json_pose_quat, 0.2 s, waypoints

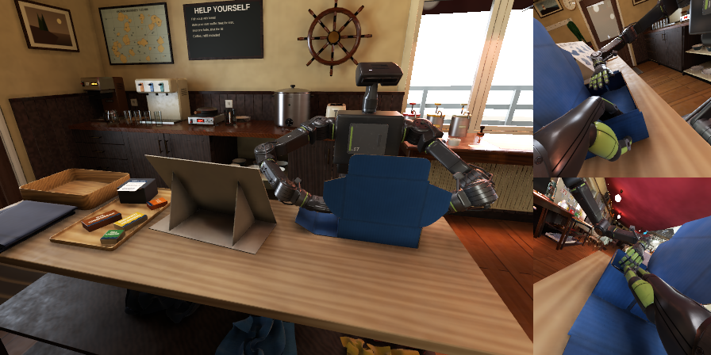R 481 -107 7, -11 48 -87, 7 88 47, 29, tips 50 105 75, 27 143 97, 4 153 102, -18 144 98, -39 126 82. L 463 137 35, -33 -23 -91, -8 97 -22, 22, tips 16 -31 123, 21 -67 125, 4 -71 125, -12 -79 121, -27 -75 109. Base. Camera 1386 -122 518, -90 -25 -36, -26 97 -1
{"right": {"position": [0.481, -0.107, 0.007], "rotation": [0.061, -0.018, -0.967, -0.245], "gripper": 0.029, "thumb": [0.050, 0.105, 0.075], "index": [0.027, 0.143, 0.097], "middle": [0.004, 0.153, 0.102], "ring": [-0.018, 0.144, 0.098], "little": [-0.039, 0.126, 0.082]}, "left": {"position": [0.463, 0.137, 0.035], "rotation": [0.171, 0.019, -0.978, 0.117], "gripper": 0.022, "thumb": [0.016, -0.031, 0.123], "index": [0.021, -0.067, 0.125], "middle": [0.004, -0.071, 0.125], "ring": [-0.012, -0.079, 0.121], "little": [-0.027, -0.075, 0.109]}, "base": [0.000, 0.000, 0.000]}

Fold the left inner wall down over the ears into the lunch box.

{"right": {"position": [0.476, -0.108, -0.007], "rotation": [0.071, -0.020, -0.969, -0.236], "gripper": 0.030, "thumb": [0.052, 0.103, 0.077], "ring": [-0.018, 0.144, 0.097], "little": [-0.040, 0.122, 0.087]}, "left": {"position": [0.462, 0.140, 0.032], "rotation": [0.171, 0.019, -0.978, 0.116], "gripper": 0.005, "thumb": [0.016, -0.039, 0.121], "index": [0.020, -0.056, 0.123], "middle": [0.004, -0.067, 0.124], "ring": [-0.012, -0.078, 0.121]}}
